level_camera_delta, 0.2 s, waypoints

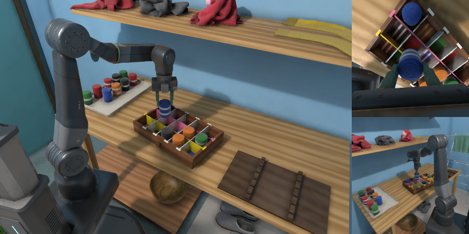R -47 588 905, -1 100 0, 99 1 11, 51. Base. Camera 768, 0 60 80, 100 -1 0

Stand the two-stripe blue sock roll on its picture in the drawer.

R539504479500500499485 B500500500
